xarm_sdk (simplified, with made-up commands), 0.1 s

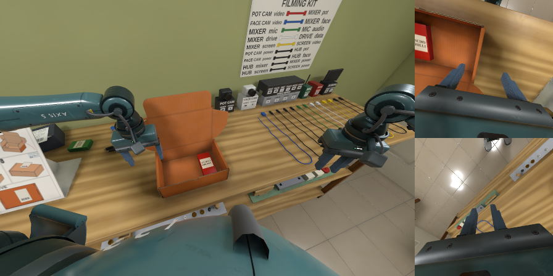R 412 -277 163, -1 0 -100, 3 100 0, 30. L 344 277 135, 0 1 -100, -50 87 1, 82. Base. Head 12 44. Camera 109 18 507, 70 15 -70, 21 -98 0
right.set_servo_cartesian([412.5, -277.0, 163.0, -179.8, -0.3, 178.5])
right.set_gripper_position(231)
left.set_servo_cartesian([344.5, 277.4, 135.4, 179.7, 0.3, -150.2])
left.set_gripper_position(637)
base.move(0.0, 0.0, 0.0)
head.move(12.3, 44.1)

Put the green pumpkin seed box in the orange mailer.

right.set_servo_cartesian([412.3, -277.1, 162.9, -179.7, -0.3, 178.5])
left.set_servo_cartesian([314.2, 331.0, 134.4, 179.1, 1.6, -147.2])
base.move(0.0, -0.2, 0.0)
